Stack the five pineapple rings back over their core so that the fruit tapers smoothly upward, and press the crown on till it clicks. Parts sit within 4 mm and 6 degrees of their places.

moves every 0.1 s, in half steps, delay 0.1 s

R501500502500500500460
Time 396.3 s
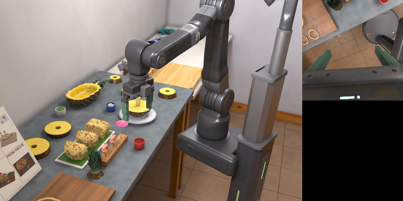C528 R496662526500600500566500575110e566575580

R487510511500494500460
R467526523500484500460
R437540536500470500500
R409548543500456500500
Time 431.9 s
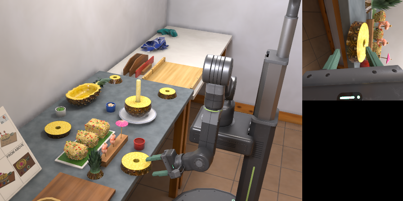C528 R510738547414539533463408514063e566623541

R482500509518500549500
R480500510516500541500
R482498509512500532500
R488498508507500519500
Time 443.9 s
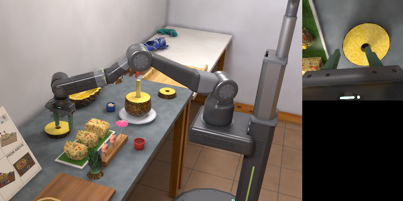C528 R409731608500600500407500536063e496640609

hold
R503512501
R503524501
R503530501
R503526501
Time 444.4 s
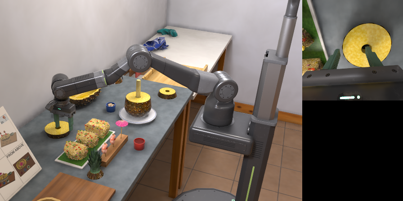C528 R409734609500600500407500536063e495641609

R503524501
R503522501
R503514501
hold
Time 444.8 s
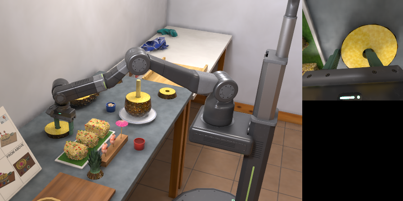C528 R409740608500600500407500536063e494644609

hold
hold
R503498501500500500460
R503498501500500500460
R503498501500500500460
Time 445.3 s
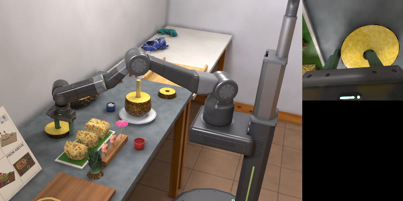C528 R409741608500600500407500536063e494645609

hold
R503498501501500502490
R503496501500500500490
R503490501500500500490
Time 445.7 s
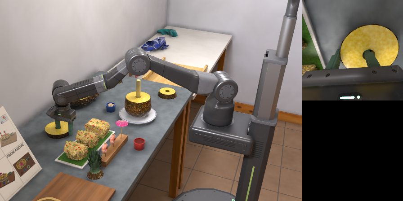C528 R409741608500600500407500536054e494644609

R501478502
R501470502
R501470502
R503476501
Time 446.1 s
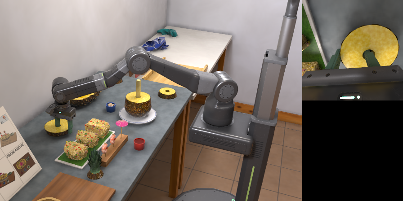C528 R409737609500600500407500536054e494643609

hold
hold
hold
hold
R508470498
